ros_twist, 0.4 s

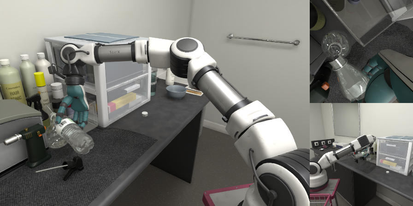R 772 -502 119, 35 78 -52, -40 -38 -83, 48, tips 15 16 124, 20 78 125, 4 80 125, -13 76 121. Camera 618 111 479, -21 -88 -43, -98 22 4

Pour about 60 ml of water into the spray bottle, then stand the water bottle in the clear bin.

twist: {linear: {x: 0.000, y: 0.001, z: 0.002}, angular: {x: 0.02, y: 0.02, z: 0.00}}
gripper: {position: 0.034}
thumb: {thumb_x: 0.000, thumb_y: 0.000, thumb_z: 0.000}
index: {index_x: 0.000, index_y: 0.000, index_z: 0.000}
middle: {middle_x: 0.000, middle_y: 0.000, middle_z: 0.000}
ring: {ring_x: 0.000, ring_y: 0.000, ring_z: 0.000}
